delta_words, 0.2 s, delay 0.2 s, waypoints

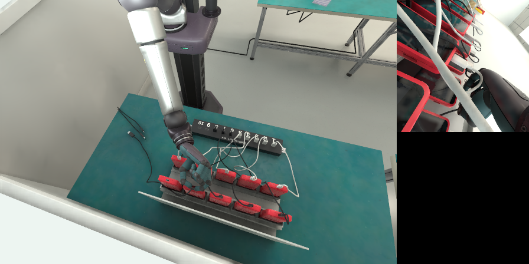R -48 550 87, -25 12 -96, 96 -7 -26, 1, tips 15 35 106, 18 57 110, 7 45 63, -10 43 56, -22 41 51. Base. Camera 754, -5 89 45, 100 6 0

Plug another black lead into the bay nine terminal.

R down 5 away 3 tipnear 5 ccw 4 tipright 1 close 1t505518488i504481486m500500500r500500499l501499500 B500500500
